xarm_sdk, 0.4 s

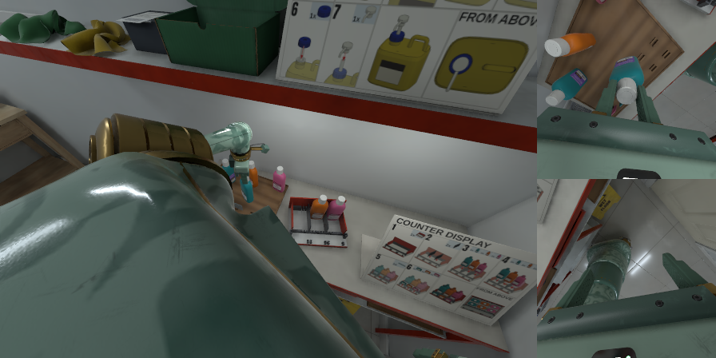R 326 -249 187, 0 0 -100, 0 -100 0, 110. L 222 491 237, 0 1 -100, -50 -87 -1, 31. Base. Head 57 51. Camera 54 64 791, 34 52 -78, 84 -55 0
right.set_servo_cartesian([326.4, -249.2, 186.9, 179.9, 0.1, 0.0])
right.set_gripper_position(850)
left.set_servo_cartesian([221.6, 491.2, 236.9, -179.3, 0.3, -29.8])
left.set_gripper_position(243)
base.move(0.0, 0.0, 0.0)
head.move(56.9, 51.5)

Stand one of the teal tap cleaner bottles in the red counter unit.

right.set_servo_cartesian([326.3, -249.3, 186.9, 180.0, 0.1, 0.0])
left.set_servo_cartesian([273.0, 404.5, 244.8, -179.7, -0.3, -4.2])
left.set_gripper_position(167)
base.move(-0.1, 0.1, 0.0)
head.move(56.8, 51.5)
